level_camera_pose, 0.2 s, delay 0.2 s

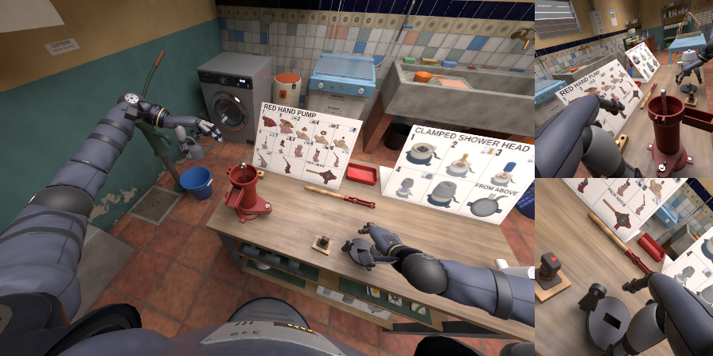R 322 591 201, 1 100 5, 15 -5 99, 96, tips 15 -12 123, 23 101 126, 6 107 125, -10 40 66, -21 39 60. L -211 389 460, 42 85 -31, -87 29 -39, 96, tips 15 12 123, 24 -105 124, 6 -107 125, -10 -40 66, -21 -39 60. Base. Head 5 50. Camera 648, 0 76 64, 100 0 0
R580648300501600505515495599096t500500500i500500500m500500500r500500500l500500500 L447597365542585469413529461096t500500500i500500500m500500500r500500500l500500500 B500500500 E500500

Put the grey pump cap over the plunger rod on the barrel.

R580652300501600504515496599096t500501500i500504498r500500501 E501500
